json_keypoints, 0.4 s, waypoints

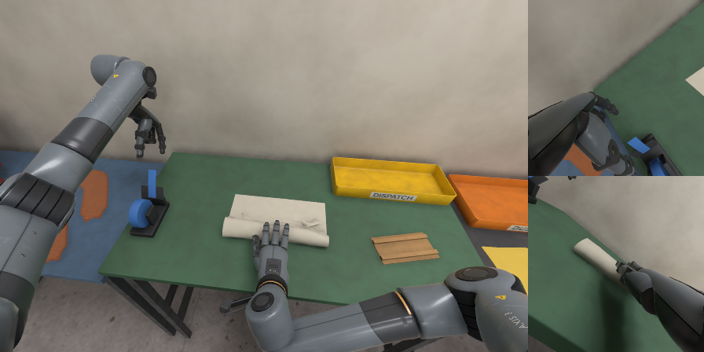R 419 22 -11, 36 -2 -93, 93 -3 36, 30, tips 58 103 74, 34 144 93, 6 154 100, -22 146 95. L 640 394 174, -54 0 -84, -84 1 54, 56, tips 17 3 123, 28 -96 125, 6 -44 75, -13 -40 66. Base. Camera 130 8 606, 71 7 -70, 10 -100 0
{"right": {"points": [376.2, 24.0, 100.6, 395.9, 22.7, -20.3, 442.2, 21.4, -2.6], "thumb": [57.5, 103.0, 74.0], "index": [33.6, 144.1, 92.8], "middle": [5.6, 154.0, 100.0], "ring": [-22.1, 146.4, 94.8]}, "left": {"points": [704.2, 394.7, 274.6, 607.4, 394.6, 194.1, 671.8, 394.1, 152.9], "thumb": [17.0, 3.2, 123.4], "index": [28.0, -95.8, 125.3], "middle": [5.6, -43.7, 74.7], "ring": [-13.1, -39.8, 66.3]}, "base": [0.0, 0.0, 0.000]}

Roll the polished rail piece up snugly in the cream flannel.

{"right": {"points": [414.1, 22.0, 96.9, 432.2, 20.8, -24.0, 476.4, 19.5, -8.3], "thumb": [58.4, 103.2, 74.0], "index": [33.1, 140.8, 99.2], "middle": [5.6, 152.4, 102.2], "ring": [-21.1, 139.9, 100.4]}, "left": {"points": [705.0, 394.7, 274.0, 608.0, 394.6, 193.7, 672.6, 394.1, 152.3], "thumb": [16.3, 3.3, 123.8], "index": [28.0, -96.3, 125.6], "middle": [5.6, -43.7, 75.4], "ring": [-13.0, -39.8, 66.4]}}
